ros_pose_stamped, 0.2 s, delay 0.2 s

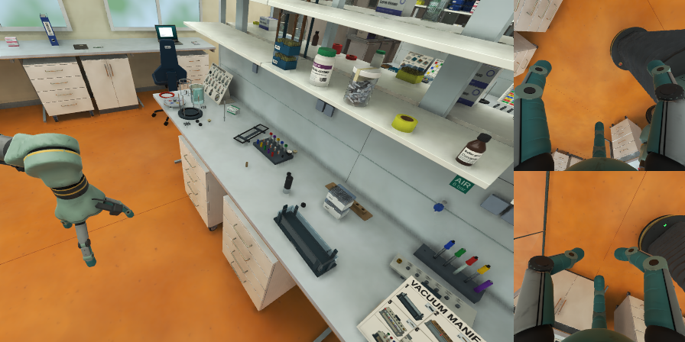R 202 -624 1093, 3 -16 -99, -12 98 -16, 52, tips 0 -34 147, 29 17 147, -29 17 147. L 314 315 1368, 0 0 -100, 0 -100 0, 142, tips 0 82 147, 71 -41 147, -71 -41 147. Base. Camera 534 -124 1903, 30 70 -64, 94 -31 11
right_pose: {position: {x: 0.2024, y: -0.6241, z: 1.0928}, orientation: {x: -0.062, y: 0.995, z: -0.080, w: 0.012}}
right_gripper: {position: 0.0519}
right_thumb: {thumb_x: 0.0000, thumb_y: -0.0342, thumb_z: 0.1468}
right_index: {index_x: 0.0294, index_y: 0.0169, index_z: 0.1467}
right_middle: {middle_x: -0.0293, middle_y: 0.0167, middle_z: 0.1466}
left_pose: {position: {x: 0.3135, y: 0.3146, z: 1.3683}, orientation: {x: -1.000, y: 0.000, z: -0.002, w: 0.002}}
left_gripper: {position: 0.1421}
left_thumb: {thumb_x: 0.0000, thumb_y: 0.0820, thumb_z: 0.1466}
left_index: {index_x: 0.0711, index_y: -0.0410, index_z: 0.1465}
left_middle: {middle_x: -0.0711, middle_y: -0.0410, middle_z: 0.1465}
base: {forward: 0.0000, left: 0.0000, turn_left: 0.000}

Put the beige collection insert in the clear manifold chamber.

right_pose: {position: {x: 0.2098, y: -0.6192, z: 1.0942}, orientation: {x: -0.062, y: 0.995, z: -0.083, w: 0.008}}
right_gripper: {position: 0.0521}
right_index: {index_x: 0.0296, index_y: 0.0172, index_z: 0.1467}
right_middle: {middle_x: -0.0296, middle_y: 0.0170, middle_z: 0.1467}
left_pose: {position: {x: 0.3224, y: 0.3206, z: 1.3646}, orientation: {x: -1.000, y: -0.001, z: 0.002, w: -0.001}}
base: {forward: 0.0597, left: 0.0401, turn_left: 0.161}
